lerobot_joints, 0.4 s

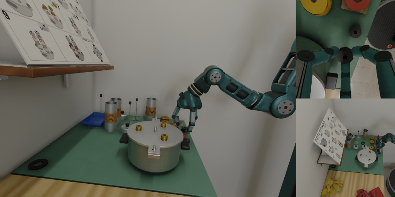R joints 2 8 109 -11 -79 -163, 478 -31 86, 1 2 -100, -94 35 0, 25, tips 0 -22 152, 18 10 151, -16 9 152. Torso joints 726. Base. Camera 632 569 341, 2 -97 -22, -100 -4 7
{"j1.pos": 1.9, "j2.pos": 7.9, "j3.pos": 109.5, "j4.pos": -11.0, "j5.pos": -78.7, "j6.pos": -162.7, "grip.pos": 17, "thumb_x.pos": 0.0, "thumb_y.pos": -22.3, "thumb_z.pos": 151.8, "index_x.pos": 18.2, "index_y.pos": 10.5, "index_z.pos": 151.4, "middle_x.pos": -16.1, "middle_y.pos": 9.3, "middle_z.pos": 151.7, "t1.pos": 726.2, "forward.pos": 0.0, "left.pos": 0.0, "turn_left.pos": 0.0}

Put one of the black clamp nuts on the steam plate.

{"j1.pos": 3.8, "j2.pos": 22.0, "j3.pos": 102.9, "j4.pos": -11.6, "j5.pos": -86.1, "j6.pos": -163.4, "grip.pos": 7, "thumb_x.pos": 0.0, "thumb_y.pos": -9.5, "thumb_z.pos": 146.3, "index_x.pos": 6.2, "index_y.pos": 0.5, "index_z.pos": 144.4, "middle_x.pos": -3.1, "middle_y.pos": -0.7, "middle_z.pos": 144.6, "t1.pos": 726.2, "forward.pos": 0.0, "left.pos": 0.0, "turn_left.pos": 0.0}
